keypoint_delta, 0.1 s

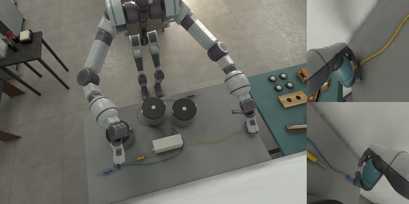R -293 1146 136, -40 91 -13, 22 -4 -97, 9, tips 24 37 133, 26 79 135, 9 55 93. L 668 1305 370, 32 95 2, -23 5 97, 0, tips 24 -44 132, 28 -72 134, 8 -54 87. Base. Camera 1305, -4 90 43, 100 5 0

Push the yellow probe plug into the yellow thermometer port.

R501501499501499496499500505t501501499i500500499m500500500 L500497500499499506501499498t501490496i501510497m500500496 B500500500
